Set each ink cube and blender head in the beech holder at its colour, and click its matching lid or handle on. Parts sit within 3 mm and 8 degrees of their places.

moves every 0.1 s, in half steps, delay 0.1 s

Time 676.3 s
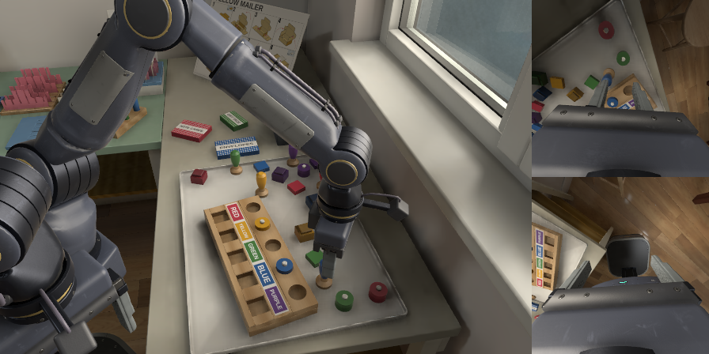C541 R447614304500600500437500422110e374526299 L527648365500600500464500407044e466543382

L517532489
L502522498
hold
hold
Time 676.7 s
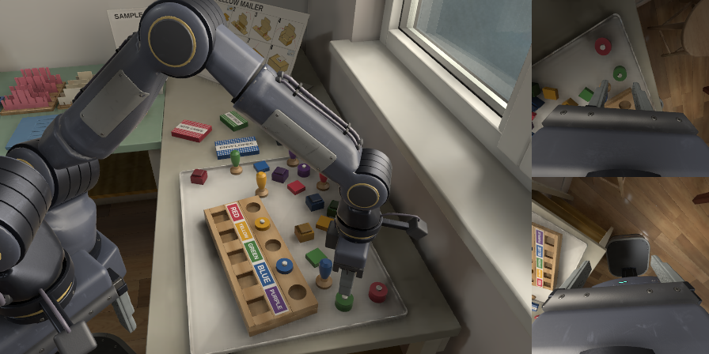C541 R447614304500600500437500422110e374525299 L532654362499600500468500405044e472549379

hold
L498520500
L498542500
L498556500
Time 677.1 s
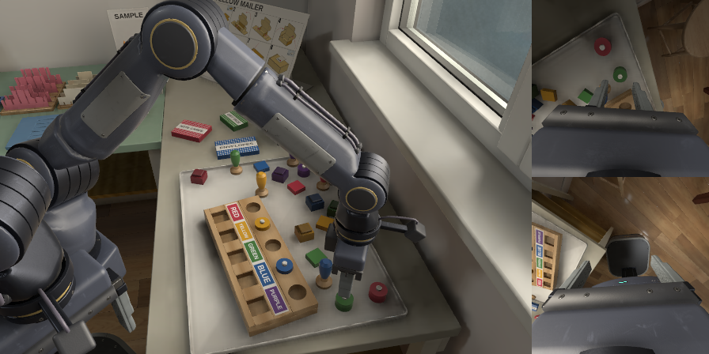C541 R447614304500600500437500422110e374525299 L532657362500600500468500405044e472549379

L498552498
L496540499
L496528501500500498484
L498512500
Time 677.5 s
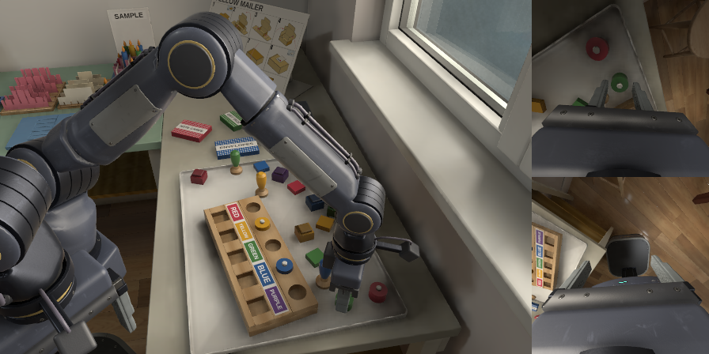C541 R447614304500600500437500422110e374526299 L532667362500600500468500405044e477555377

L498504500
hold
L498500500500500500493
hold
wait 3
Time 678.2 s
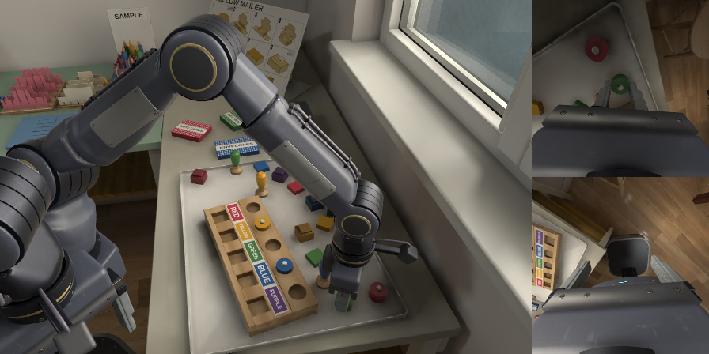C541 R447614304500600500437500422110e374525299 L532669362500600500468500405032e477556377

L498476500
L496448501
L489416508
L479404518
L461410535
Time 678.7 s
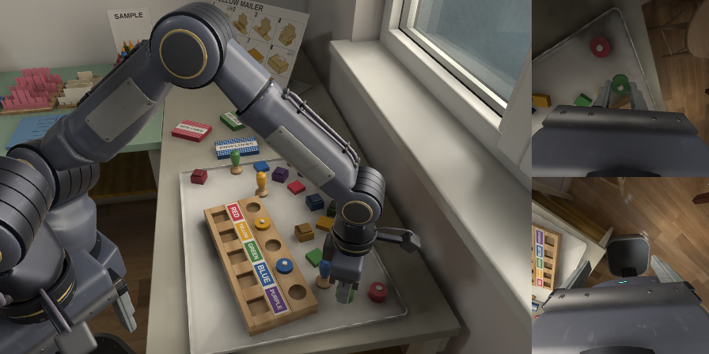C541 R447614304500600500437500422110e374526299 L532660362500600500468500405032e473550379

L443430550
L429460562
L422482571
L419498574
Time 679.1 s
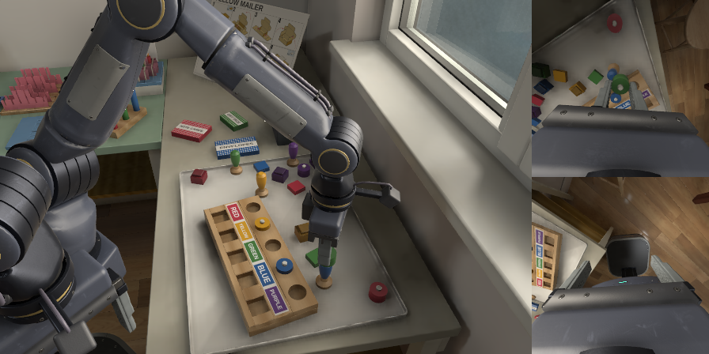C541 R447614304500600500437500422110e374526299 L521645372501600500468500405032e461538387

L418504572
L422520567
L433536559
L456548540
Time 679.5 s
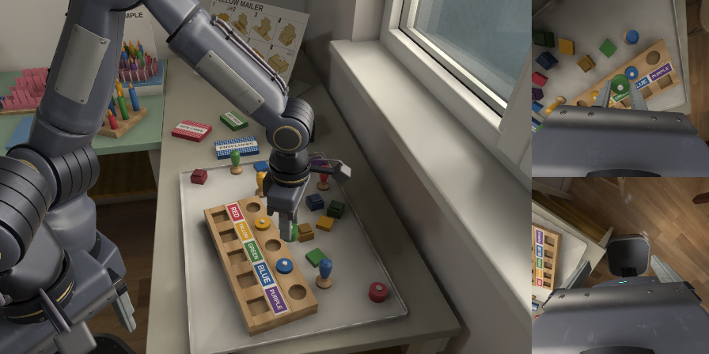C541 R447614304500600500437500422110e374526299 L505647386501600500468500405032e450532395

L475552522
L487544510
L494526503
L496512501
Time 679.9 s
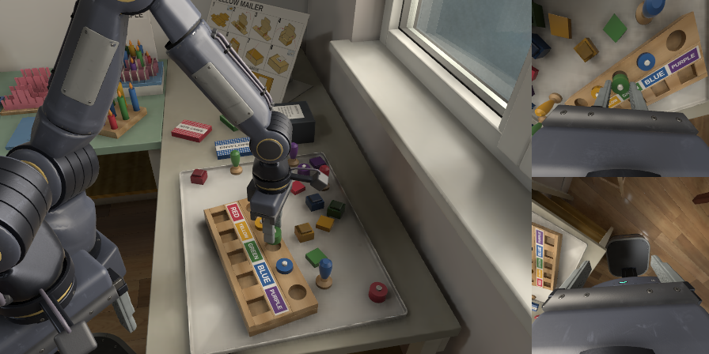C541 R447614304500600500437500422110e374526299 L499657392500600500468500405032e453534396

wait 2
L498498498
hold
L498504500
L498508500
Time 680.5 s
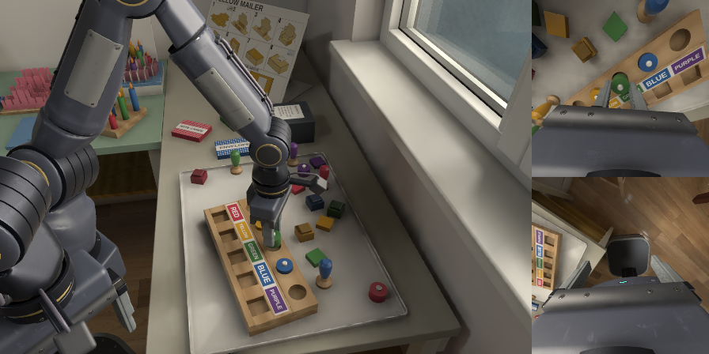C541 R447614304500600500437500422110e374526299 L499659392500600500468500405032e455535396

L498510500
L498510498
L498514500
L498516500
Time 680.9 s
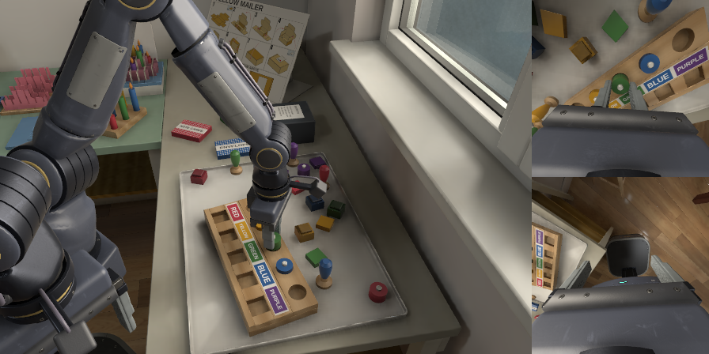C541 R447614304500600500437500422110e374526299 L499661392500600500468500405032e456536395

L498514498
L498510498
L498504500
hold
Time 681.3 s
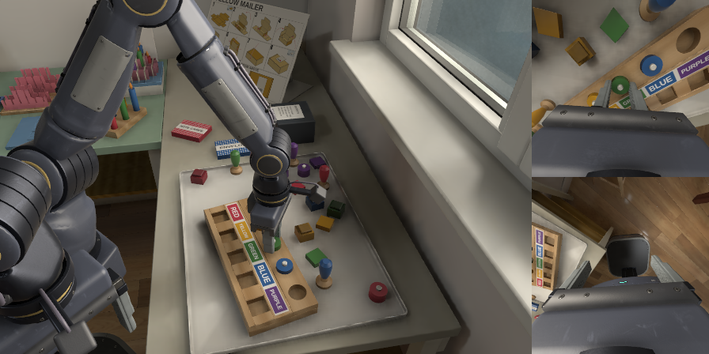C541 R447614304500600500437500422110e374526299 L499664392500600500468500405032e459538395

hold
L498500500500500500512
hold
hold
hold
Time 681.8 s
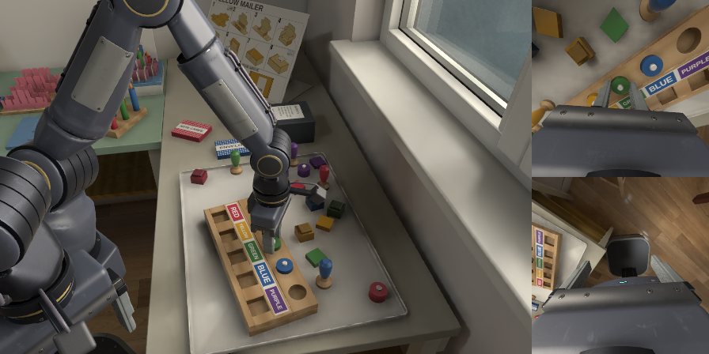C541 R447614304500600500437500422110e374526299 L499664392500600500468500405040e459538395

hold
hold
L498486500
L500464502500498500500
L507448507500490500500
